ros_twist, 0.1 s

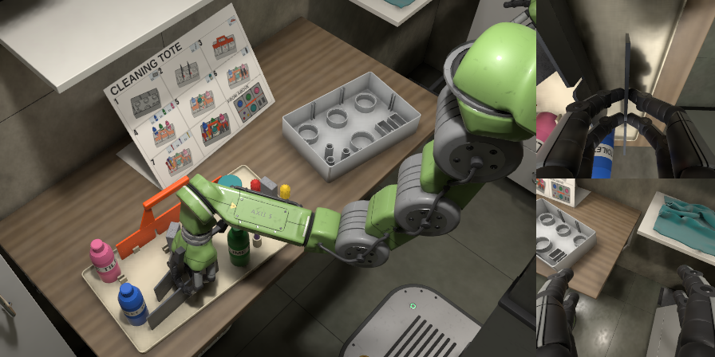R 326 -488 260, 73 15 -67, 36 -92 18, 126, tips 18 -74 147, 18 74 147, -18 74 147, -18 -74 147. L 446 474 60, 0 26 -97, -100 0 0, 0, tips 18 8 146, 18 -8 147, -18 -8 146, -18 8 146. Base. Camera -79 778 1204, 41 -43 -80, -73 -68 -1

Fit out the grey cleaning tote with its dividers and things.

right_twist: {linear: {x: 0.000, y: 0.000, z: 0.000}, angular: {x: 0.00, y: 0.00, z: 0.00}}
right_gripper: {position: 0.126}
right_thumb: {thumb_x: 0.000, thumb_y: 0.000, thumb_z: 0.000}
right_index: {index_x: 0.000, index_y: 0.000, index_z: 0.000}
right_middle: {middle_x: 0.000, middle_y: 0.000, middle_z: 0.000}
right_ring: {ring_x: 0.000, ring_y: 0.000, ring_z: 0.000}
left_twist: {linear: {x: 0.000, y: 0.000, z: 0.000}, angular: {x: 0.00, y: 0.00, z: 0.00}}
left_gripper: {position: 0.000}
left_thumb: {thumb_x: 0.000, thumb_y: 0.020, thumb_z: 0.018}
left_index: {index_x: 0.000, index_y: -0.030, index_z: 0.022}
left_middle: {middle_x: 0.000, middle_y: -0.036, middle_z: 0.023}
left_ring: {ring_x: 0.000, ring_y: 0.036, ring_z: 0.023}
cmd_vel: {linear: {x: 0.000, y: 0.000}, angular: {z: 0.00}}
